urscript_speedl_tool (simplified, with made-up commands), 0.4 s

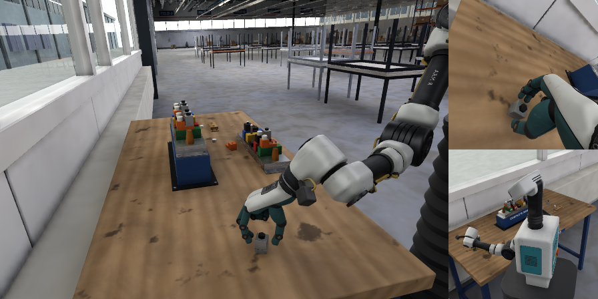R 69 413 498, 0 100 0, -95 0 30, 41, tips 15 19 124, 24 75 126, 6 75 125, -10 40 66, -22 39 60. Base. Camera 1327, -1 37 93, 100 4 0

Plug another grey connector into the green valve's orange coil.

speedl(in_tool([0.000, 0.000, 0.000, 0.00, 0.00, 0.00]), a=5)
rq_move(232)
set_thumb([-0.001, 0.023, -0.002])
set_index([-0.002, -0.030, -0.001])
set_middle([0.000, -0.024, -0.002])
set_ring([0.000, 0.000, 0.000])
set_little([0.000, 0.000, 0.000])
set_base([0.000, 0.000, 0.000])
